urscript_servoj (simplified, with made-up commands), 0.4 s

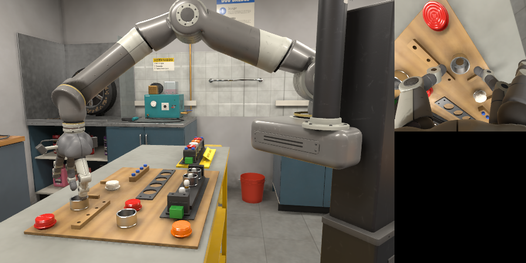R joints -50 60 6 67 -25 61 35, 481 562 75, 4 1 -100, 99 13 5, 64, tips 0 -44 175, 30 125 157, 0 43 178, -30 124 157. Torso joints 859. Base. Camera -387 689 369, 83 -54 -15, -55 -84 -1
servoj([-0.8808, 1.0464, 0.1062, 1.1677, -0.4421, 1.0572, 0.6096])
rq_move(148)
set_thumb([0.000, -0.044, 0.175])
set_index([0.030, 0.125, 0.157])
set_middle([0.000, 0.043, 0.178])
set_ring([-0.030, 0.124, 0.157])
set_torso([0.859])
set_base([0.000, 0.000, 0.0000])

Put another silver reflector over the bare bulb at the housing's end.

servoj([-0.8787, 1.0784, 0.1049, 1.1556, -0.4373, 1.0329, 0.6151])
rq_move(149)
set_thumb([0.000, -0.045, 0.175])
set_index([0.030, 0.125, 0.156])
set_base([0.000, 0.000, 0.0002])
